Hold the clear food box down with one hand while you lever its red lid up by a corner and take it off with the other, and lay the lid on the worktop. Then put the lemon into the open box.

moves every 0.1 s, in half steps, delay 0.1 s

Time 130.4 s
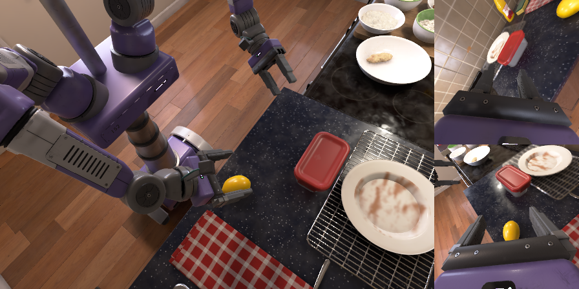C560 R504640310575556537541505409094e411555310 L538640369544531415447585504050e489552435

R573552511494486501500 L539542461505512467500
R571550512494486501500 L538542461504512470495
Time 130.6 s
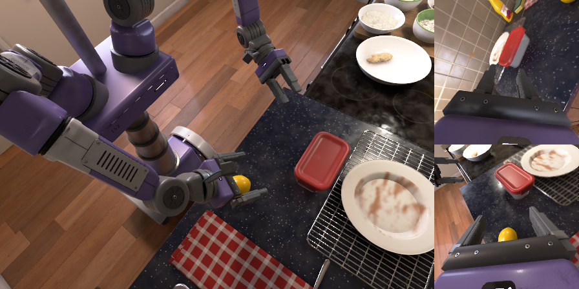C560 R512646311572557540546503411094e419563310 L542645364543527414458591508046e494559431

R563546509494488501500 L538542461504512470500
R554540509496488500500 L539542461505512467495
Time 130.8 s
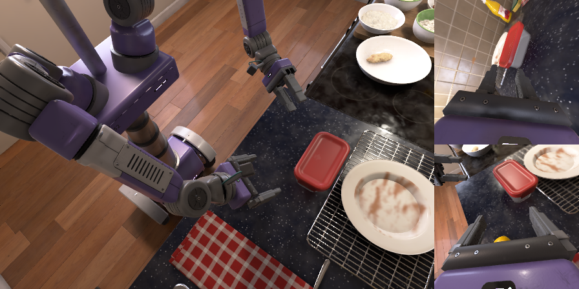C560 R520651312570558542551502414094e426570312 L547649360542523412470595511041e498566427

R540530506496492500500 L537540464504512470500
R526520504498496501500 L530536469504510474500
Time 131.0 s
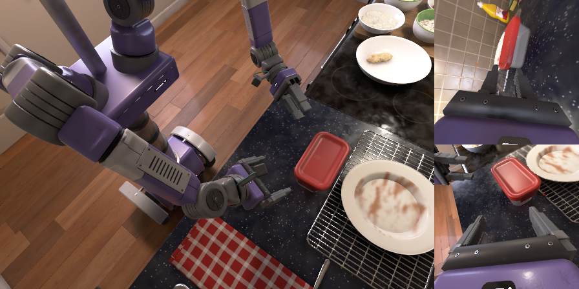C560 R524654313568558544554501416094e429573312 L550653356541521411479597513036e500570425

R514510502500498500500 L521526478504506481500
L513516485503504488500
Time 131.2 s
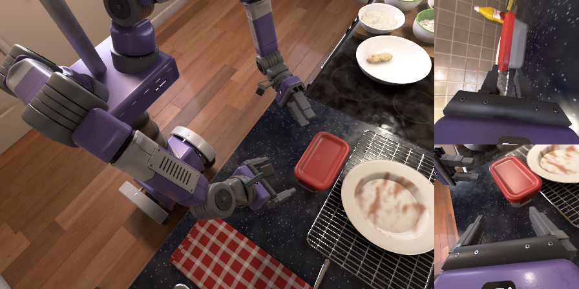C560 R526656313568559544555501416094e432577313 L553657353539518410489598515036e502577422

L508508492
hold
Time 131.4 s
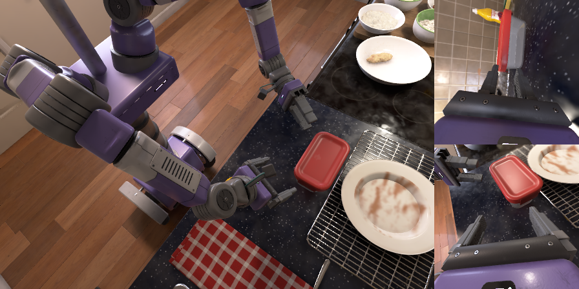C560 R526656313568559545555500416094e432578313 L554658352539518409493598516036e503580420

L503500501500500500500
hold
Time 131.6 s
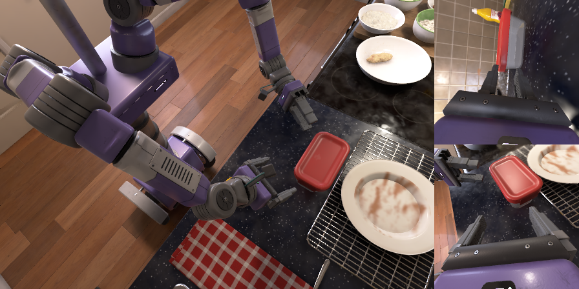C560 R526656313568559544555500416094e432578313 L554658352539518409493598516036e503580420

hold
L502500495
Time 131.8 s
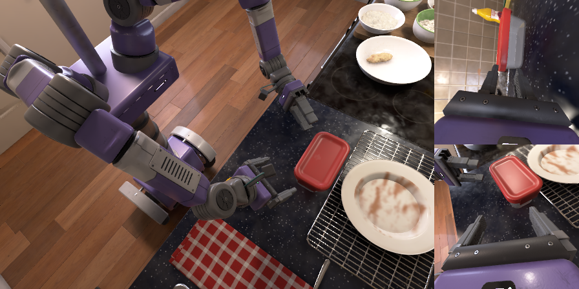C560 R526656313568559544555500416094e432578313 L555658352539518409493598516036e503580420

L505500487500500500496
L509500476
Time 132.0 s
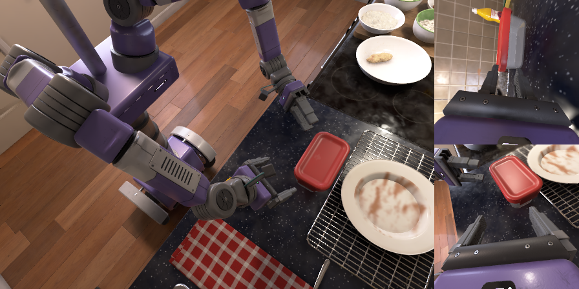C560 R526656313568559544555500416094e432578313 L555658350538518409493598516036e503581420

L515500469
L517500469
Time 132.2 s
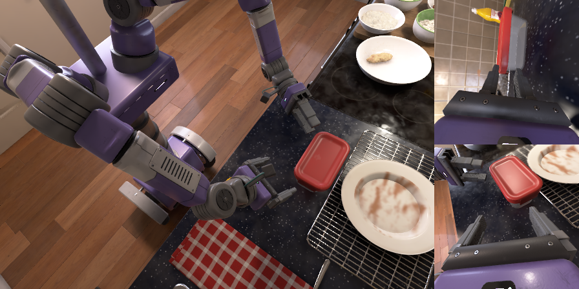C560 R526656313568559544555500416094e432578313 L556658348538518409493598516032e503581419

L514500472
L508500479
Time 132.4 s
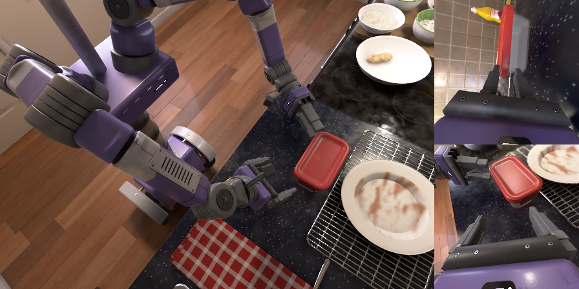C560 R526656313568559544555500416094e432578313 L558658345538518409493598516032e503583417

L504500485
L503500492
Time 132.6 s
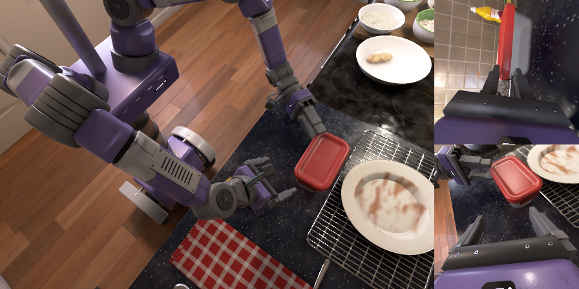C560 R526656313568559544555500416094e432578313 L559658342538518409493598516032e503584416

L501500497
hold
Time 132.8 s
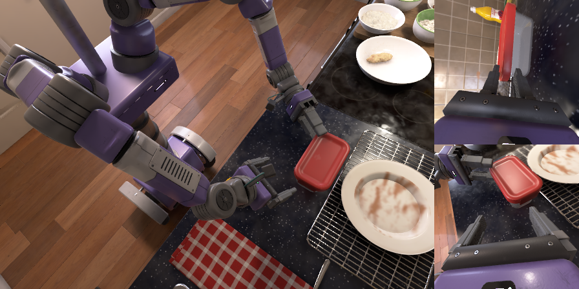C560 R526656313568559544555500416094e432578313 L559658342538518409493598516032e503584415

L500500500500500500468
hold
hold
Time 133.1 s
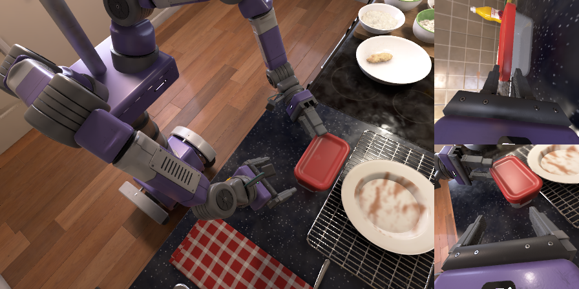C560 R526656313568559544555500416094e432578313 L559658342538518409493598516031e503584415

hold
hold
